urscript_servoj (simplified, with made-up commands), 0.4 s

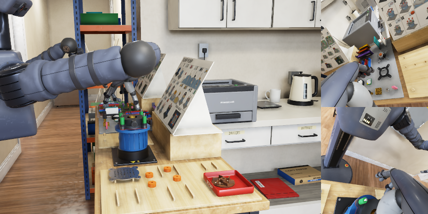R joints 106 42 -98 100 140 -80 -79, 422 -106 218, 0 4 -100, -68 73 3, 96, tips 15 -14 122, 22 112 122, 4 111 125, -12 67 104, -22 39 59. L joints 66 71 -41 126 70 -91 47, 471 305 240, 0 0 -100, -100 0 0, 96, tips 15 12 123, 21 -106 124, 4 -106 125, -13 -107 122, -28 -104 102. Torso joints 635. Base. Camera -62 -1149 446, 52 83 -20, 85 -53 -1
right: servoj([1.8519, 0.7284, -1.7185, 1.7450, 2.4359, -1.3989, -1.3854])
right: rq_move(0)
right: set_thumb([0.015, -0.014, 0.122])
right: set_index([0.022, 0.112, 0.122])
right: set_middle([0.004, 0.111, 0.125])
right: set_ring([-0.012, 0.067, 0.104])
right: set_little([-0.022, 0.039, 0.059])
left: servoj([1.1513, 1.2404, -0.7228, 2.1967, 1.2262, -1.5884, 0.8156])
left: rq_move(0)
left: set_thumb([0.015, 0.012, 0.123])
left: set_index([0.021, -0.106, 0.124])
left: set_middle([0.004, -0.106, 0.125])
left: set_ring([-0.013, -0.107, 0.122])
left: set_little([-0.028, -0.104, 0.102])
set_torso([0.635])
set_base([0.000, 0.000, 0.0000])

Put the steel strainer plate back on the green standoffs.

right: servoj([1.8698, 0.7529, -1.7160, 1.7658, 2.4367, -1.3871, -1.3421])
right: set_index([0.022, 0.112, 0.121])
right: set_ring([-0.012, 0.082, 0.113])
left: servoj([1.1519, 1.2405, -0.7225, 2.1985, 1.2265, -1.5895, 0.8170])
